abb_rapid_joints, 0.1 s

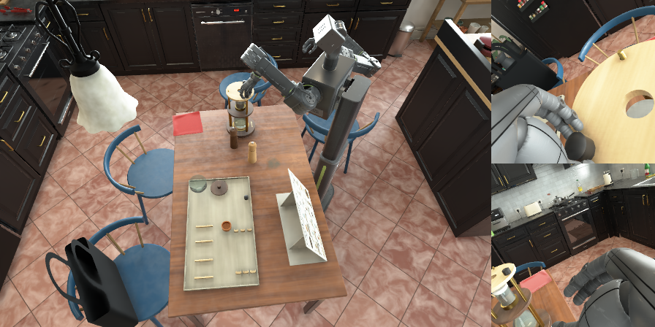R joints -49 43 67 130 120 -67 22, 301 -343 447, 8 86 -50, 100 -9 0, 27, tips 13 20 105, 18 59 106, 3 59 106, -11 60 102, -23 61 92. L joints 124 8 -135 111 96 -78 154, 460 103 346, 0 0 -100, -41 -91 0, 30, tips 12 -18 104, 20 -61 105, 5 -60 105, -9 -34 55, -18 -33 50. Torso joints 863. Base. Camera -268 1220 1516, 32 -49 -81, -84 -55 0
T_ROB_R: MoveAbsJ [-48.8,42.9,67.2,130.0,119.9,-67.1,22.1], vmax, fine, tool0;
T_ROB_R: g_MoveTo 27.1;
T_ROB_R: Set_thumb [12.6,19.5,104.6];
T_ROB_R: Set_index [17.7,59.1,105.7];
T_ROB_R: Set_middle [3.0,59.3,105.8];
T_ROB_R: Set_ring [-10.6,59.8,102.5];
T_ROB_R: Set_little [-23.1,60.9,92.2];
T_ROB_L: MoveAbsJ [123.9,7.6,-135.0,110.8,95.9,-78.0,154.5], vmax, fine, tool0;
T_ROB_L: g_MoveTo 30.3;
T_ROB_L: Set_thumb [12.3,-17.8,104.4];
T_ROB_L: Set_index [19.9,-60.8,105.3];
T_ROB_L: Set_middle [5.0,-60.5,105.2];
T_ROB_L: Set_ring [-8.6,-33.9,55.1];
T_ROB_L: Set_little [-18.2,-33.4,49.5];
Set_torso [862.8];
Set_base [0.0,0.0,0.0];

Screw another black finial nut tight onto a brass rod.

T_ROB_R: MoveAbsJ [-48.8,42.8,67.2,129.9,120.0,-67.2,22.0], vmax, fine, tool0;
T_ROB_R: Set_thumb [12.5,19.5,104.6];
T_ROB_R: Set_ring [-10.6,59.0,102.4];
T_ROB_L: MoveAbsJ [123.8,7.0,-135.0,110.2,96.6,-78.5,154.6], vmax, fine, tool0;
T_ROB_L: g_MoveTo 30.0;
T_ROB_L: Set_thumb [12.4,-18.5,104.3];
T_ROB_L: Set_index [20.1,-60.1,105.3];
T_ROB_L: Set_middle [5.0,-60.3,104.8];
T_ROB_L: Set_ring [-8.6,-33.7,55.2];
T_ROB_L: Set_little [-18.1,-32.9,50.1];
Set_base [-0.1,0.1,0.0];
